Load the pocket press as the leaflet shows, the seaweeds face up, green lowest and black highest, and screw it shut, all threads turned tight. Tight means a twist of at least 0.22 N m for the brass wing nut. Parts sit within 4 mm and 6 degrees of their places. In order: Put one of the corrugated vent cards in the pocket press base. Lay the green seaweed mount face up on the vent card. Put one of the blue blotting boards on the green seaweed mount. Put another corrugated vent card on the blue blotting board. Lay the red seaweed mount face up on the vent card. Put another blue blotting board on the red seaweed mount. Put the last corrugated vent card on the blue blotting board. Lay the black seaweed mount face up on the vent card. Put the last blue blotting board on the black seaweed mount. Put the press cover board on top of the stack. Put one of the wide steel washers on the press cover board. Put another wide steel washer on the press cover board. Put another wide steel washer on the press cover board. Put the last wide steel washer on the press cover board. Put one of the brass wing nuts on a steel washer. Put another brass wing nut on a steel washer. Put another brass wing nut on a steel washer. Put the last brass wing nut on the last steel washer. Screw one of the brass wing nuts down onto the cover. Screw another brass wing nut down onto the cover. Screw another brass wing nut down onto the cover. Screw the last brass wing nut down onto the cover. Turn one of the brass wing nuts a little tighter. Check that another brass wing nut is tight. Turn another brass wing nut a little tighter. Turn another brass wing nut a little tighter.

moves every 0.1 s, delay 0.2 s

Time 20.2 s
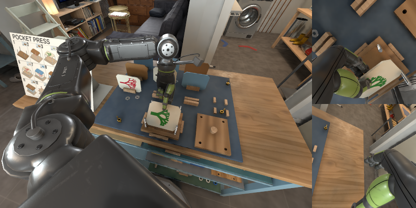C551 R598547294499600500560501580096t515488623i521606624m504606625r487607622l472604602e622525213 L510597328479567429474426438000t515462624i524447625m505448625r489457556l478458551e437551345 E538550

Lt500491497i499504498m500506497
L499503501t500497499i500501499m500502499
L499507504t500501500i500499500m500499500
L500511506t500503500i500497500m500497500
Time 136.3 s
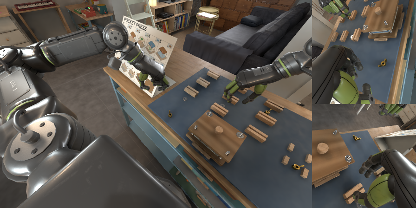C551 R576584326500600500403500526036t516521624i523573626m506572625r490541566l478539559e610552252 L498583340501600502400501509017t517476606i517431607m506457574r490460566l479461559e403549324 E538550

E488500
E462501
E428502
E398502
E381502
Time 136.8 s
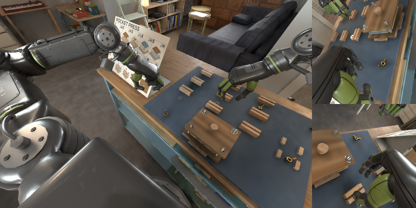C551 R568584332500600500402500518036t516521624i523573626m506572625r490541566l478539559e608552260 L489583339501600502400501501017t517476606i517431607m506457574r490460566l479461559e396549316 E533550

E383502
E403502
E437501
hold
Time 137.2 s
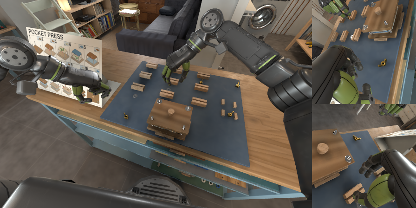C551 R508584352500600500406500466036t516521624i523573626m506572625r490541566l478539559e579552311 L437583319500600502413501450017t517476606i517431607m506457574r490460566l479461559e368549251 E503551

hold
hold
hold
hold
